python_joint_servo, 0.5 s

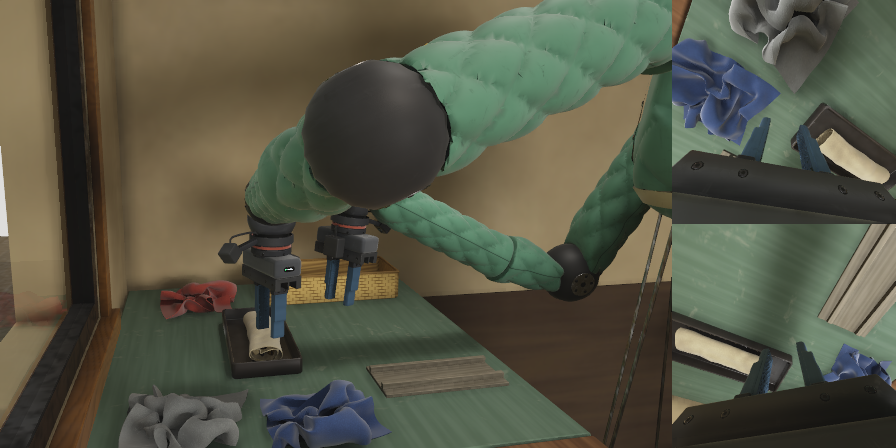R joints 24 -8 -46 96 12 -110 -32, 623 244 124, 8 9 -99, -99 11 -7, 35. L joints 43 68 -66 112 64 -78 -66, 632 430 118, 2 2 -100, 94 -34 2, 38. Torso joints 825. Base. Camera -20 1178 467, 56 -81 -18, -82 -57 1
right.servo_j([0.416, -0.146, -0.810, 1.668, 0.214, -1.920, -0.566])
right.gripper.move(0.035)
left.servo_j([0.745, 1.178, -1.144, 1.960, 1.124, -1.359, -1.152])
left.gripper.move(0.038)
torso.move(0.825)
base.move(0.000, 0.000, 0.000)

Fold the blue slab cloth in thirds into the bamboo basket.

right.servo_j([0.422, -0.147, -0.914, 1.666, 0.248, -1.926, -0.212])
left.servo_j([0.739, 1.205, -1.164, 1.939, 1.162, -1.319, -1.410])
